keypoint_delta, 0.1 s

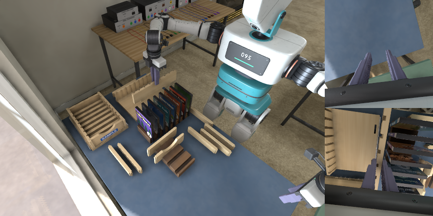R -44 681 762, 0 100 0, 64 0 -77, 13. L 430 685 179, -6 99 11, 87 0 50, 38. Base. Camera 1693, -1 77 64, 100 1 0

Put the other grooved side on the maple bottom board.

R500552500508500489492500510 L500500500 B500500500
